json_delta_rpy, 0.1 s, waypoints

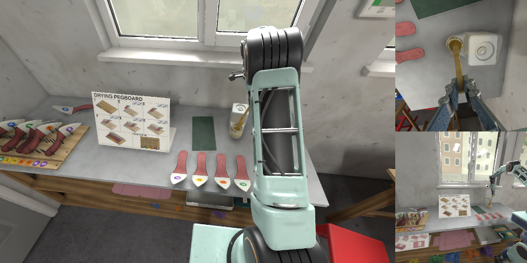R 658 -64 243, 4 -26 -96, 99 11 1, 13. Base. Head 6 49. Camera -2 143 763, 66 7 -75, 10 -99 0

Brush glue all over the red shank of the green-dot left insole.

{"arm": {"position": {"x": -0.1, "y": 1.0, "z": 2.0}, "rotation": {"roll": -0.5, "pitch": 0.4, "yaw": 0.0}, "grip": 0.07}, "base": {"forward": 0.0, "left": 0.1, "turn_left": 0.0}, "head": {"pan": -0.2, "tilt": -0.1}}
